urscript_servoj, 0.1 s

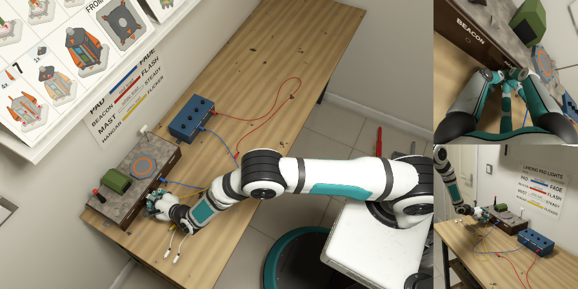R joints -28 78 78 45 -43 78, 766 247 53, 88 -7 -47, -14 -99 -10, 5, tips 0 -10 145, 10 -3 145, 5 8 144, -6 11 146, -12 -7 146. Torso joints 873. Base. Camera 265 502 1190, 31 -44 -84, -85 -52 -4
servoj([-0.4968, 1.3593, 1.3678, 0.7818, -0.7564, 1.3610])
rq_move(246)
set_thumb([0.000, -0.010, 0.145])
set_index([0.010, -0.003, 0.145])
set_middle([0.005, 0.008, 0.144])
set_ring([-0.006, 0.011, 0.146])
set_little([-0.012, -0.007, 0.146])
set_torso([0.873])
set_base([0.000, 0.000, 0.0000])

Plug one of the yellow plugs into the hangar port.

servoj([-0.5005, 1.3545, 1.3843, 0.7726, -0.7769, 1.3767])
rq_move(217)
set_thumb([0.000, -0.024, 0.146])
set_index([0.024, -0.008, 0.145])
set_middle([0.014, 0.020, 0.146])
set_ring([-0.014, 0.020, 0.145])
set_little([-0.023, -0.008, 0.146])
set_base([0.000, 0.000, -0.0006])
